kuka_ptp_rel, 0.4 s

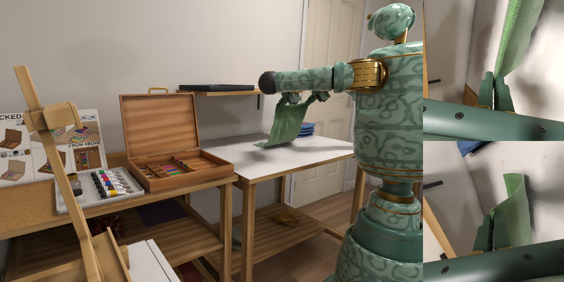R joints 68 29 -57 119 72 -125 17, 553 -121 269, 73 0 -68, -68 0 -73, 5. L joints 92 34 -84 119 75 -107 26, 550 112 265, 73 0 -69, -69 0 -73, 5. Torso joints 331. Base. Camera -440 1143 397, 83 -51 -23, -52 -85 0

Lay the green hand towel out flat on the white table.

R: PTP_REL {A1 -2.82, A2 1.43, A3 -1.56, A4 3.17, A5 4.00, A6 -2.55, A7 4.39}
R: GRIP(5.1)
L: PTP_REL {A1 -2.20, A2 0.66, A3 -1.90, A4 3.33, A5 2.10, A6 -1.53, A7 3.92}
L: GRIP(4.3)
